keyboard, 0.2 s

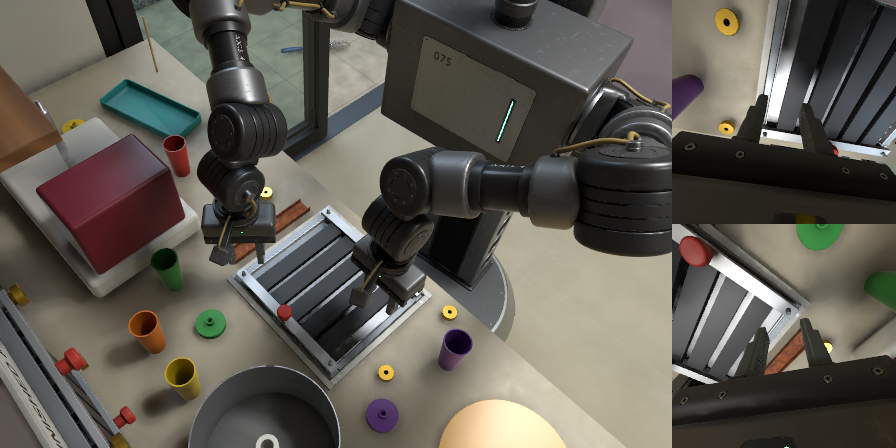R -129 812 502, 0 100 0, -100 0 -4, 38. L 100 812 426, 0 100 1, -69 -1 73, 38. Base. Camera 886, 3 82 58, 100 -3 0

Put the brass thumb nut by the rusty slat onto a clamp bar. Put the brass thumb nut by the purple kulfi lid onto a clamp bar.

R> a23 w32 q17 L> d4 s42
